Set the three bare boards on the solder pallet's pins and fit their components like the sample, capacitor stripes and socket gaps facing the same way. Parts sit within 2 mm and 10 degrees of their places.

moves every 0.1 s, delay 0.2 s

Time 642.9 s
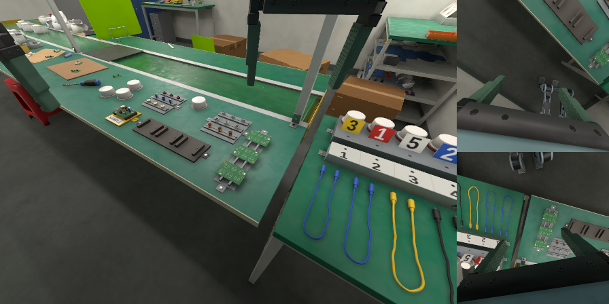C546 R524528313500600499400500509110e587495273 L417534309500600500600500493110e375492246 E505546

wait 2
B501503499
B502505497
B503508495
B504511494
B505513493
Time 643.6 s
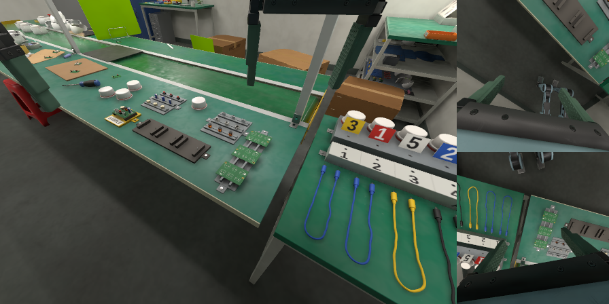C546 R524528313500600499400500509110e587495273 L418534309500600500600500493110e376492245 E505546

B505515492
B506518491
B507520490
B508522488
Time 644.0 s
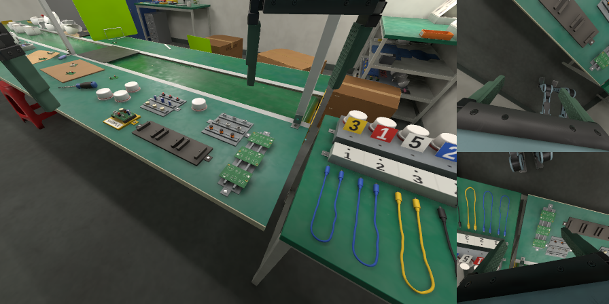C546 R524528313500600499400500509110e586495273 L417534309500600500600500493110e375492246 E505546

B509524487
B510527486
B511529485
B511530484
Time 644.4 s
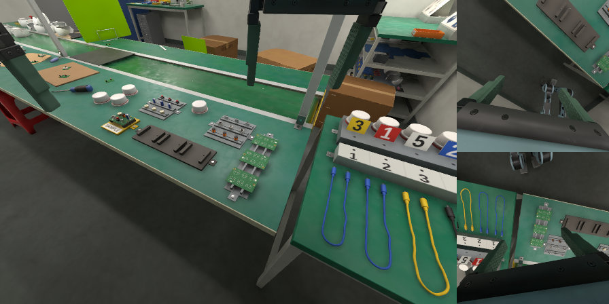C546 R524528313500600499400500509110e587495273 L417534309500600500600500493110e376492244 E505546

B512531483
B512533482
B513535482
B513536481
